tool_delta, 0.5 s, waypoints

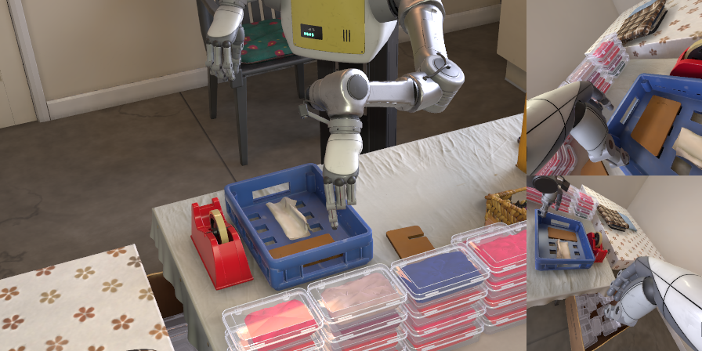R -131 790 1693, 0 100 0, -43 0 -90, 17, tips 16 34 134, 25 67 135, 6 67 136, -11 68 132. L 79 909 1288, 0 100 -1, 15 1 99, 56, tips 10 -1 134, 16 -100 136, 7 -47 80, -11 -44 71. Camera 1030, -4 54 84, 100 7 0

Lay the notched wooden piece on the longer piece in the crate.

R500500500500500500501t500500500 L422521508499501570500t500500500i500500500m500500500r500500500
